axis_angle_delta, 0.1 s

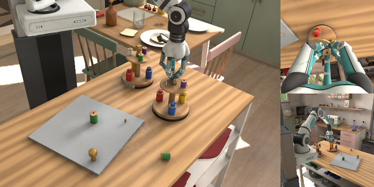R 603 376 157, 2 2 -100, 72 70 3, 19, tips 0 -19 146, 17 -6 147, 10 13 146, -10 14 146, -18 -6 146. Base. Camera 1370 -234 754, -69 41 -59, 48 88 5

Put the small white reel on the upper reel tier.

position: 0.0 0.0 0.0; rotation: -0.15 0.16 -0.98 0.2; gripper: 2.0; thumb: 0.0 0.0 0.0; index: 0.0 0.0 -0.1; middle: 0.0 0.1 0.0; ring: 0.0 0.1 0.0; little: -0.1 0.0 0.0
base: 0.0 0.0 0.0
